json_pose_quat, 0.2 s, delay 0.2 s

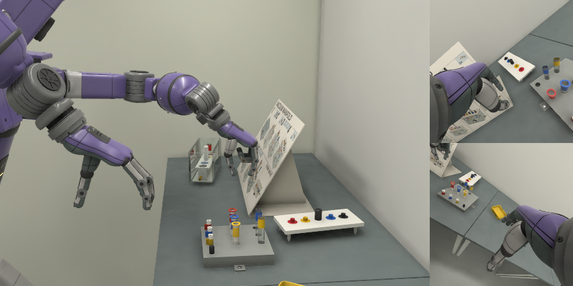R 362 -322 240, 0 0 -100, 100 0 0, 96, tips 15 -12 123, 21 106 124, 4 106 125, -13 107 122. L 635 88 146, 0 -1 -100, -100 9 0, 15, tips 15 -26 124, 15 -69 126, 7 -43 74, -10 -40 66. Base. Camera 498 -1072 537, 5 96 -26, 100 -6 -2
{"right": {"position": [0.362, -0.322, 0.240], "rotation": [0.000, 0.707, 0.707, 0.000], "gripper": 0.096, "thumb": [0.015, -0.012, 0.123], "index": [0.021, 0.106, 0.124], "middle": [0.004, 0.106, 0.125], "ring": [-0.013, 0.107, 0.122]}, "left": {"position": [0.635, 0.088, 0.146], "rotation": [0.002, 0.675, -0.738, 0.001], "gripper": 0.015, "thumb": [0.015, -0.026, 0.124], "index": [0.015, -0.069, 0.126], "middle": [0.007, -0.043, 0.074], "ring": [-0.010, -0.040, 0.066]}, "base": [0.000, 0.000, 0.000]}

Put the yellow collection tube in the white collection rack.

{"right": {"position": [0.362, -0.323, 0.240]}, "left": {"position": [0.650, -0.013, 0.139], "rotation": [-0.001, 0.637, -0.771, 0.000], "index": [0.015, -0.068, 0.126], "middle": [0.007, -0.044, 0.074]}}
